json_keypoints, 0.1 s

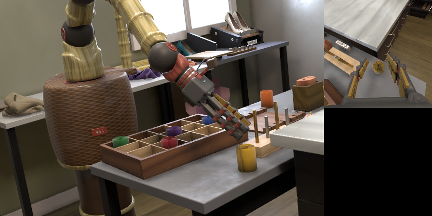R 866 302 126, 39 57 -72, 82 -57 -1, 64. Camera 2051 -202 498, -95 24 -23, 27 95 -14
{"arm": {"points": [819.1, 233.3, 212.8, 831.3, 325.5, 126.2, 900.0, 277.8, 125.4]}}

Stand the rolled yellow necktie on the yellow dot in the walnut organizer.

{"arm": {"points": [819.2, 232.6, 205.1, 831.5, 324.9, 118.5, 900.2, 277.1, 117.8]}}
